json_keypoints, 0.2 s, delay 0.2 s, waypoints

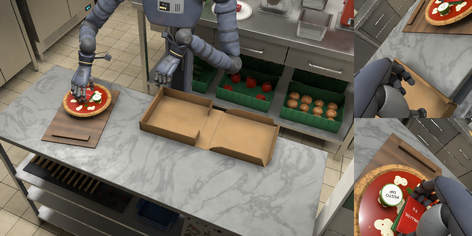R 495 -303 57, 0 0 -100, 100 -8 0, 66, tips 15 5 124, 21 86 125, 4 86 126, -12 85 121, -27 83 109. L 403 34 118, 0 0 -100, -84 55 0, 29, tips 15 -16 124, 15 -78 125, 6 -43 74, -10 -40 66, -21 -39 60. Base. Camera 1566 334 1149, -68 -14 -72, -21 98 1
{"right": {"points": [495.1, -302.9, 177.0, 452.0, -299.1, 57.0, 538.2, -306.0, 57.0], "thumb": [15.0, 4.7, 124.4], "index": [21.0, 86.0, 125.5], "middle": [3.9, 86.3, 125.7], "ring": [-12.2, 85.0, 121.5], "little": [-27.3, 82.5, 109.3]}, "left": {"points": [402.7, 33.7, 237.7, 382.5, 47.1, 117.6, 423.6, 20.2, 117.8], "thumb": [14.6, -16.4, 124.5], "index": [15.3, -77.6, 125.1], "middle": [6.2, -43.3, 74.5], "ring": [-9.8, -40.0, 66.1], "little": [-21.1, -38.6, 59.6]}, "base": [0.0, 0.0, 0.000]}

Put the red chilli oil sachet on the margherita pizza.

{"right": {"points": [495.2, -303.2, 186.1, 450.3, -299.3, 66.2, 539.7, -306.5, 66.0], "thumb": [15.5, 2.3, 124.3], "index": [21.0, 88.1, 125.5], "middle": [3.9, 88.3, 125.7], "ring": [-12.4, 87.9, 121.5], "little": [-27.3, 85.5, 109.3]}, "left": {"points": [404.5, 30.5, 237.5, 373.9, 50.7, 117.4, 435.7, 10.1, 117.6], "thumb": [14.8, 0.3, 124.5], "index": [15.3, -94.3, 125.1], "middle": [6.2, -43.4, 74.5], "ring": [-10.0, -38.6, 67.1], "little": [-20.8, -39.1, 59.1]}, "base": [0.0, 0.0, -0.001]}
